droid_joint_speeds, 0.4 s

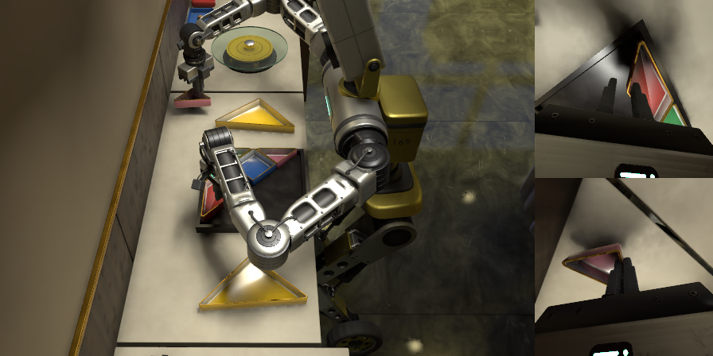R joints 112 56 -120 92 -78 79 -105, 473 -330 60, 0 0 -100, -69 -72 0, 2. L joints 82 41 -77 114 87 -99 113, 391 137 68, 0 0 -100, 64 -76 0, 24. Torso joints 326. Base. Camera 319 1001 1085, -3 -68 -74, -100 5 0

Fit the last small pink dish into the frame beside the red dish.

[0.20, -0.16, 0.04, 0.34, 0.13, 0.07, 1.05, 1.00, 0.05, 0.70, 0.07, 0.27, 0.16, 0.00, -0.87, 0.78, -0.001, 0.000, 0.000, 0.000]
